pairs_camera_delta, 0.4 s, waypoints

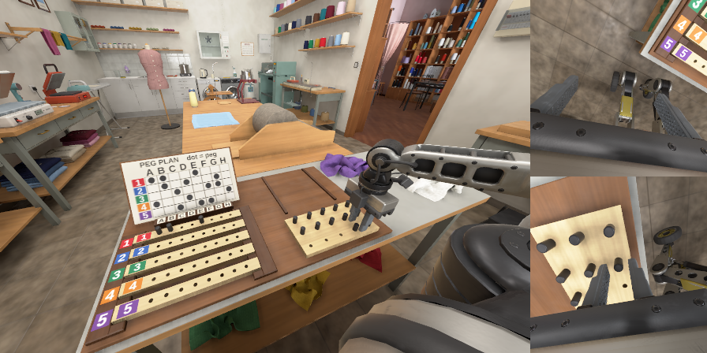R 262 129 500, 0 84 55, 36 51 -78, 28. L -357 208 152, 0 84 55, 81 -32 49, 110. Base. Head -36 33. Camera 440, 0 -84 -55

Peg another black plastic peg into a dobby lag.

R: position x=+0 y=+12 z=+9 rotation rx=+0.0 ry=-0.3 rz=+0.1 | L: position x=+0 y=+0 z=+0 | base forward=+0 left=+0 turn_left=+0.0
